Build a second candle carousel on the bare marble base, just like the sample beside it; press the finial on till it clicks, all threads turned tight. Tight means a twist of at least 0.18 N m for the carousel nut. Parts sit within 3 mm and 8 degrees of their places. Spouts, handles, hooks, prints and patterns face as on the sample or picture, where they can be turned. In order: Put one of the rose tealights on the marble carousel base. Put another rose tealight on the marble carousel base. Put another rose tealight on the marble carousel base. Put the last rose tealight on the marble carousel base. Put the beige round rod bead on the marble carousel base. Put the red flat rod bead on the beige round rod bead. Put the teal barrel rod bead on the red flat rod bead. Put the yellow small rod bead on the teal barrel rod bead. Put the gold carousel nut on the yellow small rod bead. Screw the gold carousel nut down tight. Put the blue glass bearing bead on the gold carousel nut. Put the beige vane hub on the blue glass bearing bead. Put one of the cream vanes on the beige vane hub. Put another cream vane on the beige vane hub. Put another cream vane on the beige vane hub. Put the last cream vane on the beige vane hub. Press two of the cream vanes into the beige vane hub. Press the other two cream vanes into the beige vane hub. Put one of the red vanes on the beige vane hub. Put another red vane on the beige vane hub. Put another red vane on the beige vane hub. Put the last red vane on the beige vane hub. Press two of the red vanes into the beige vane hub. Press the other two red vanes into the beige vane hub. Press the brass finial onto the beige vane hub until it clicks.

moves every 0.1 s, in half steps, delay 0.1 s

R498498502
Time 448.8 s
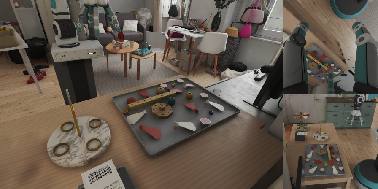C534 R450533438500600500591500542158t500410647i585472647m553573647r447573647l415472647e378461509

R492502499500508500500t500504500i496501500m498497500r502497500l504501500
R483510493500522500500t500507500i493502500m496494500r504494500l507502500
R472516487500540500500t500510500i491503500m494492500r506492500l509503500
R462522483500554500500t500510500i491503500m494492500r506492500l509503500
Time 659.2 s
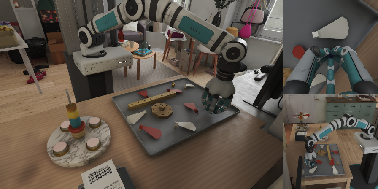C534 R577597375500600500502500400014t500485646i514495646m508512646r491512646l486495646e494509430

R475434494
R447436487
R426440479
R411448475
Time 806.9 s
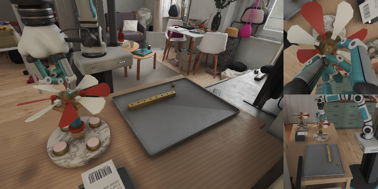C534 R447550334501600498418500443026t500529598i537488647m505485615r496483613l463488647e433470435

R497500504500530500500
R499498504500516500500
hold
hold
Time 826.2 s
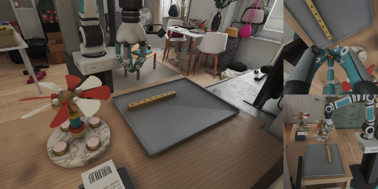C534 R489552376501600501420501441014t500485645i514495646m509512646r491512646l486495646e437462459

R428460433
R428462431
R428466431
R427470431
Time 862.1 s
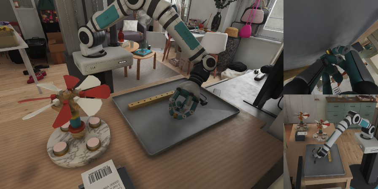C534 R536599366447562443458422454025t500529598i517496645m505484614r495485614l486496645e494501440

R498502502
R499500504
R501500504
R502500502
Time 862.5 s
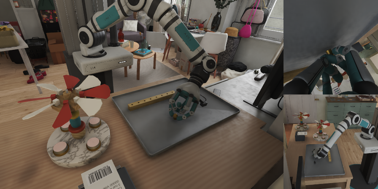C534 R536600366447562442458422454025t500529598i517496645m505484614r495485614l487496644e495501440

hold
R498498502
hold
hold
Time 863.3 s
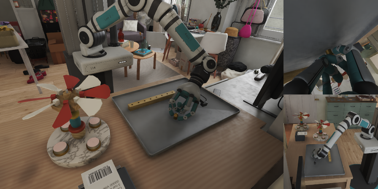C534 R536601366447562442458422454025t500529598i521494645m505484614r495485614l481494643e495502440

Ri498500502l500500503
Ri495501502l503501503
Ri495501501l504501502
hold
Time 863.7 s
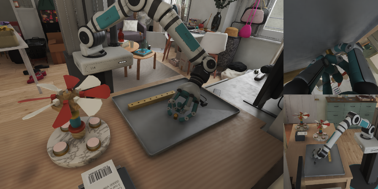C534 R536601366447562442458422454025t500529598i524493647m505484614r495485614l476493646e495502440

Ri498500500
hold
hold
R500488502
R499476504
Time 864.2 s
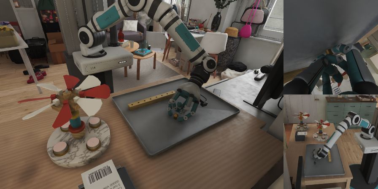C534 R536601366447562442458422454025t500529598i522493647m505484614r495485614l478493646e495502440

R501458504
R501446504
R500462502
hold
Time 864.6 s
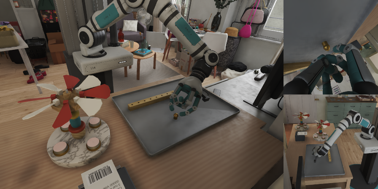C534 R537593367447562442458422454025t500529598i522493647m505484614r495485614l478493646e493498441

R498498500
hold
hold
hold
R496498499505500495500t500472537i497501500m504523527r496524528l503501500
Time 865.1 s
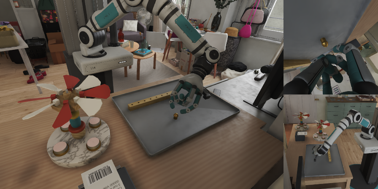C534 R537591367447562442458422454025t500529598i522493647m505484614r495485614l478493646e493497441

R496496499510500490500t500456545i500499500m510529530r490529529l500500501
R494494497517500485500t500454538i501499500m511527525r489527524l499500500
R494494497522500479500t500471518m508517511r491516510
R494494497524500476500t500486506i501500500m501510505r499510505
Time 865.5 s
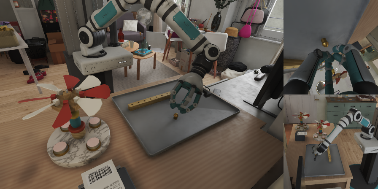C534 R537591367452570447453428448010t500493640i521493647m514508642r487509642l479493647e490494441

R494494497526500476500
R494494497529500474500
R495494495529500474500t500497501m499501500
R495494495527500474500m499501500r501500500
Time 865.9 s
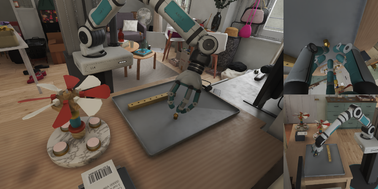C534 R537591367466586463442450436029t500479646i522493647m515518647r486518647l478493646e482488439

R494494497527500474500
R494494497529500474500
R495496495528500476500
R495496495524500478500
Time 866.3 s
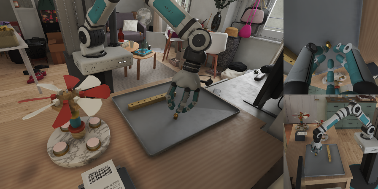C534 R537590366484597482434476428030t500477647i522493647m514518647r486518647l478493646e475485435

R494496497522500479500
R494496499514500486500
R496498499510500491500
hold
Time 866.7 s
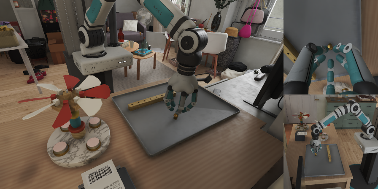C534 R536590366498600498433497426030t500477647i522493647m514519647r486518646l478493646e471484432

hold
hold
R498514502
R498530502
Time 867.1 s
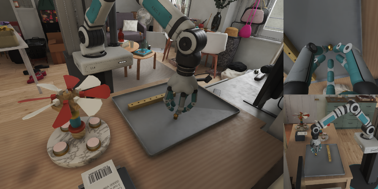C534 R537590366500600500433500426030t500477647i522493647m514519647r486518646l478493646e471484431

R498532502
R498526502
R498520502
R498518502
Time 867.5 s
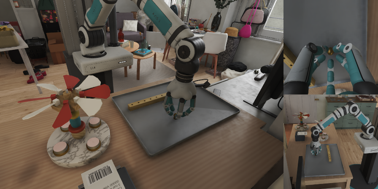C534 R537597366499600500433500426030t500477647i522493647m514519647r486518646l478493646e473487429

R498512500
hold
hold
hold
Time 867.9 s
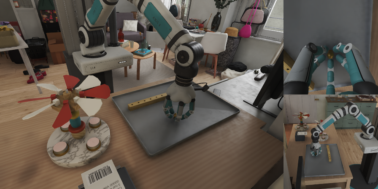C534 R537600366500600500433500426030t500477647i522493647m514519647r486518646l478493646e473487429

hold
hold
R498496502
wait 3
R498498500t500504500i497501500m498497500r502498500l503501500
Rt500507500i493502500m496494500r504495500l506502500
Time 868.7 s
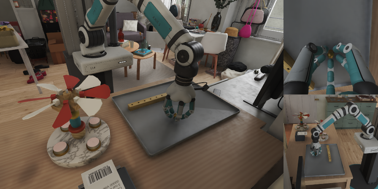C534 R537599366500600500433500426030t500477647i522493647m514518647r486518646l478493646e473487429

Rt500508500i490503500m494492500r506492500l509503500
Ri495502500m496496500r503496500l505501500
Ri495502500m497496500r503495500l505501500
Rt500504498i495502497m496495497r503495497l505501497
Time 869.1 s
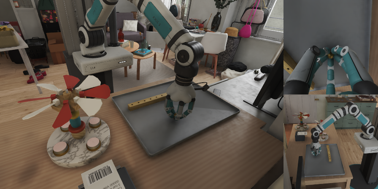C534 R537599366500600500433500426017t500484647i515495648m510513648r490513648l484495648e473487429

Rt500509495i488504492m492489492r508490492l512504493
Rt500513492i482506488m489485488r511485488l517506489
Rt500513492i482506488m489485488r511485488l517506488
Rl517506489
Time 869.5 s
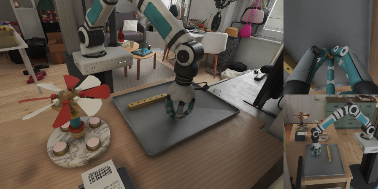C534 R537599366500600500433500426014t500485646i514495646m509512647r491512646l485495646e473487429

hold
Ri483505489
R498484502
R498460502
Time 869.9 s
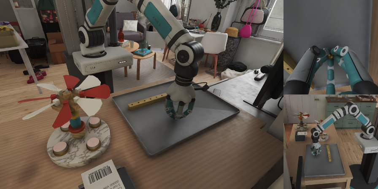C534 R537599366500600500433500426014t500485646i514495646m509512646r491512646l486496646e473487429

R488436498
R473422491500502498500
R452420486500506498500
R430422480500506500500
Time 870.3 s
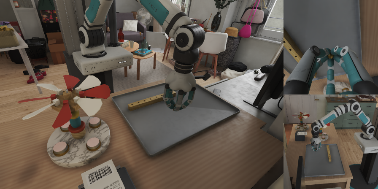C534 R533585365500600500432500427014t500485646i514495646m509512646r491512646l486496646e469482432

R419426476500506502500
R413432473
R412434471502504500500
R412434471502506500500
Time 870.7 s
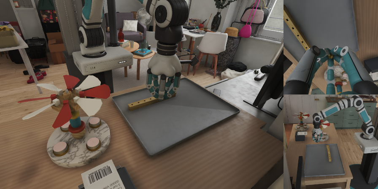C534 R515570359500600500429500430014t500485646i514495646m509512646r491512646l486496646e458475436

R412434471500506500500
R410436471500506500500
R410438471500506502500
R408440470500506502500
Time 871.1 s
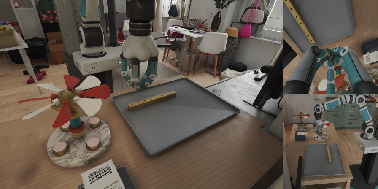C534 R493554352501600500425500434014t500485646i514495646m509512646r491512646l486496646e446469440

R406442468500506502500
R406446468500506500500
R404454468500504500500
R400462467498504502500
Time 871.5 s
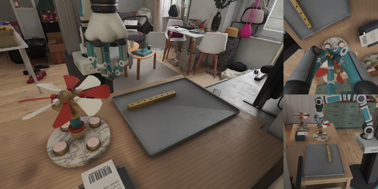C534 R476544346501600500423501436014t500485646i514495646m509512646r491512646l486496646e441468441

R400478467498506502500
R402498467500506500500
R420516472502504500500
R446532483502504502500
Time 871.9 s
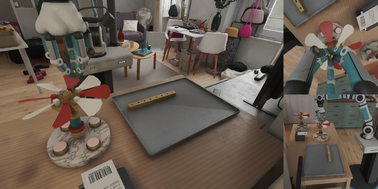C534 R452541337501600500420501440014t500485646i514495646m509512646r491512646l486496646e435469437

R471532493
hold
R498500502
hold
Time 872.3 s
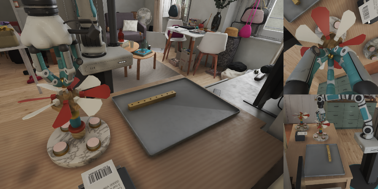C534 R449546336500600500420500440014t500485646i514495646m509512646r491512646l486496646e434469436

hold
Ri484506490r509485490l516505490
hold
R502498502
hold
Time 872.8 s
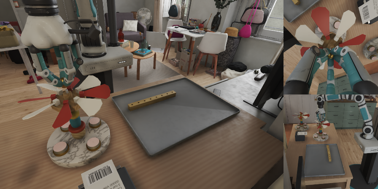C534 R449546336500600500420500440014t500485646i514495646m509512646r491512646l486495646e434469436

hold
hold
R498502502
R498506502
R498510502
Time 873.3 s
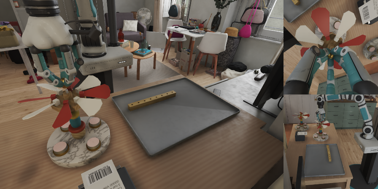C534 R449546336500600500420500440014t500485646i514495646m509512646r491512646l486495646e434469436

R500510502
R500510502
R500508502
R498508502
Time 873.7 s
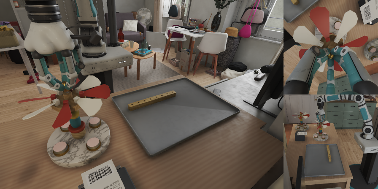C534 R449549336500600500420500440014t500485646i514495646m509512646r491512646l486495646e434469435

hold
hold
hold
Rt500521486i473508480m482477479r517477480l527509481
R500500502t500532474i460513461m475466459r525466461l539513462
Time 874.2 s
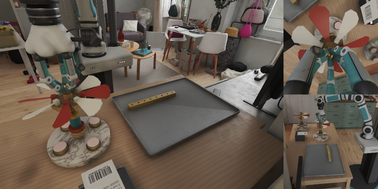C534 R449550336500600500420500440014t500485646i514495646m509512646r491512646l486495646e434470435

R500502502t500536469i456514452m472463450r527462452l543514453
R498504502t500535469r526463452l543513453
R498506502m473463451
R498512502
R498514502t500534470
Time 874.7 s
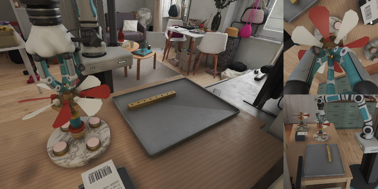C534 R449550336500600500420500440011t500487645i512496646m508511646r492511645l487496645e434469435

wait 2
R498516502
R498520502
R498522502i457514451r527463452l543513453
R498524502
hold
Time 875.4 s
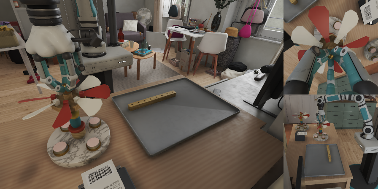C534 R449550336500600499420499440011t500487645i512496645m508511645r492511645l487496645e434469435

hold
R498528502
R498530502
R498532502
R498534502
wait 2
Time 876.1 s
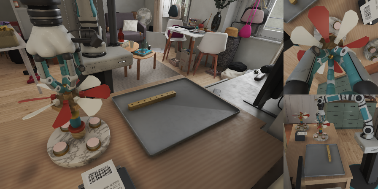C534 R449551336500600498420499440011t500487645i512496645m508511645r492512645l487496645e434469435

R498526502
R498520502
R498512502
R498506502
R498502502
